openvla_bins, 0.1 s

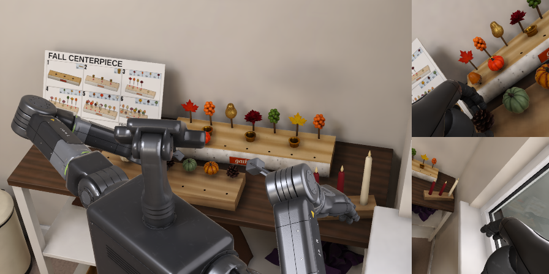R 217 178 1320, 6 77 64, 72 -47 51, 96, tips 15 -12 123, 21 106 124, 4 106 125, -13 107 122, -28 104 102. L -115 71 2095, 12 59 80, -24 80 -56, 33, tips 15 -21 125, 24 -69 125, 6 -69 125, -10 -40 66, -22 -39 60. Base. Camera 1446, -6 -77 -63

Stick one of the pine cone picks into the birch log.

128 128 128 128 128 128 255 128 128 128 128 128 128 128 128 128 128 128 128 128 128 128 128 128 128 128 128 128 42 128 125 128 128 129 128 128 129 128 128 128 128 128 128 128 128 128 128
